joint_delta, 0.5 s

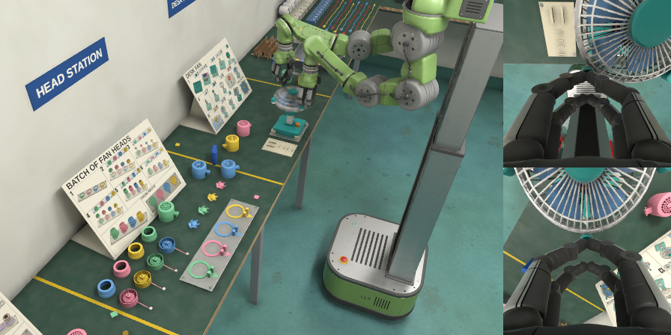R joints -7 19 39 46 132 131 94, 602 -139 202, 0 0 -100, 71 70 0, 0, tips 19 -6 146, 18 7 146, -18 6 146, -18 -7 146. L joints -28 -15 69 53 128 136 -114, 448 2 201, 0 1 -100, -2 -100 -1, 0, tips 18 5 146, 18 -8 146, -18 -6 147, -18 6 147. Torso joints 825. Base. Camera 70 1599 1197, 27 -72 -64, -93 -38 3

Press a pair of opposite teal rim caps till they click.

R501500491505511487508500t500519489i500475484m500475485r500525485 L503503491501509493503500t500482489i500526485m500526483r500474483 B500500500
